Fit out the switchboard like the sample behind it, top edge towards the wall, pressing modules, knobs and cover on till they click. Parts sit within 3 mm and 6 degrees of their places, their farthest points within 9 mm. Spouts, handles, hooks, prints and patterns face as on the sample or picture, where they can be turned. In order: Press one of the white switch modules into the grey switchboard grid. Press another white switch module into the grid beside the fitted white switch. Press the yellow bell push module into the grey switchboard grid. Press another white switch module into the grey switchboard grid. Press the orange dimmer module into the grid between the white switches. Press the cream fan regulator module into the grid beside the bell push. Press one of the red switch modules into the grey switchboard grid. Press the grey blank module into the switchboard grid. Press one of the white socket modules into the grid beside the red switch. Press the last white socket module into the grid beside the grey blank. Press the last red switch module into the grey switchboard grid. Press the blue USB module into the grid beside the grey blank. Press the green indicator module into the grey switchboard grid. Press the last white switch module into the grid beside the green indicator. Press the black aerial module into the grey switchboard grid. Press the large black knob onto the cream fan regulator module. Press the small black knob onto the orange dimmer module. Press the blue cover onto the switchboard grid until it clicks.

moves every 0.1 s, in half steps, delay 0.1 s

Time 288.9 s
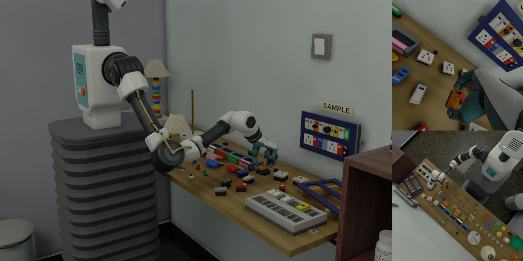C516 R562650644500600500587500549043t515517624i524575625m507575625r490542556l478541551e473623596

B493481502
R500498494 B491474502
B489468502
B487463503
B487462504
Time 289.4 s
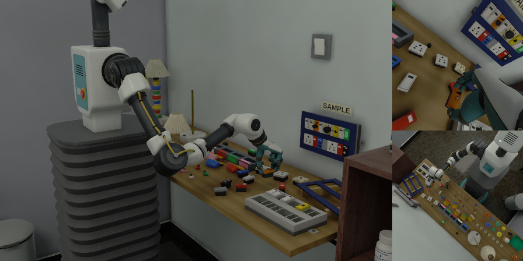C516 R565650632500600500587500550043t515517624i524575625m507575625r490543556l478542551e476622585

B487462503
B488464503
B489467503
B490472503
B492478502
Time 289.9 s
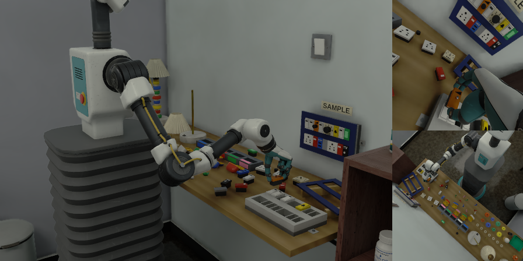C516 R570650614500600500586500551043t515517624i524575625m507575625r490543556l478542551e481623566

B495486501
hold
hold
hold
hold
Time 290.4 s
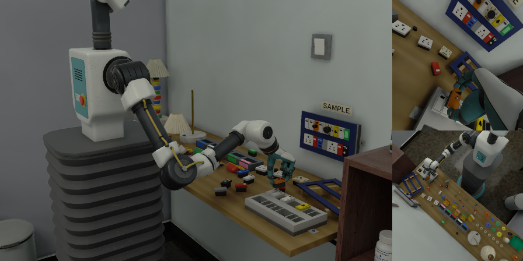C516 R571650610500600500586500551043t515517624i524575625m507575625r490543556l478542551e483623560

hold
hold
hold
hold
hold
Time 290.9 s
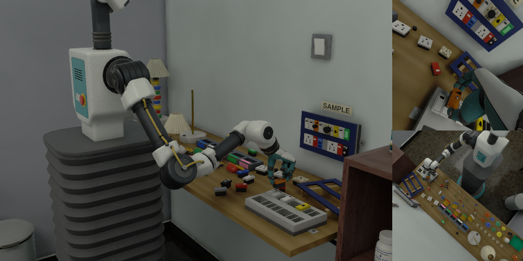C516 R571650610500600500586500551043t515517624i524575625m507575625r490543556l478542551e483623560

R505510475500496500500
R512520450500492500500
R510518455
R503504482
hold
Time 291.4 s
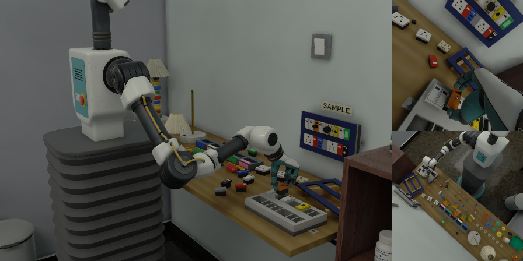C516 R573653603500600500584500554043t515517624i524575625m507575625r490543556l478542551e484618552

hold
hold
hold
hold
R498500501
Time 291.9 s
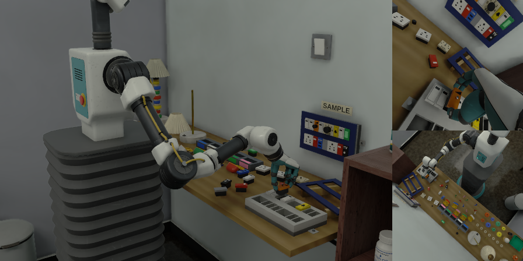C516 R573653603500600500584500554043t515517624i524575625m507575625r490543556l478542551e483618552

R498500501
hold
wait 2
R499500498
R499504496
R499506496
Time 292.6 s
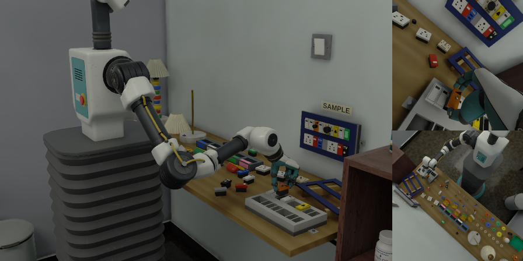C516 R573654602500600500584500554043t515517624i524575625m507575625r490543556l478542551e483618552

R499508498
R498508501
R498510501
R499508502
R499510502
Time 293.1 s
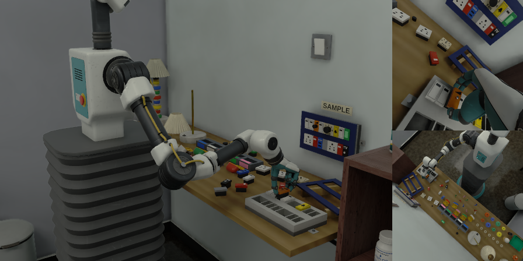C516 R573657602500600500584500554043t515517624i524575625m507575625r490543556l478542551e482619552

R499508502
R498508501
R498508501
hold
R498504501498498501500
